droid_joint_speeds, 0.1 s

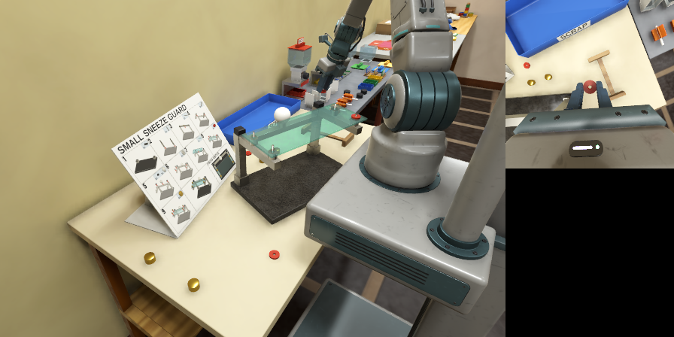R joints 55 34 5 109 22 21 -53, 442 -401 229, 33 -12 -94, -31 -95 1, 24. Torso joints 607. Base. Camera -33 638 630, 51 -65 -56, -80 -61 -2

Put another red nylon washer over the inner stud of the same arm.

[0.42, -0.51, 0.41, 0.68, 0.13, -0.05, -0.63, 0.99, -0.001, 0.000, 0.000, 0.00]
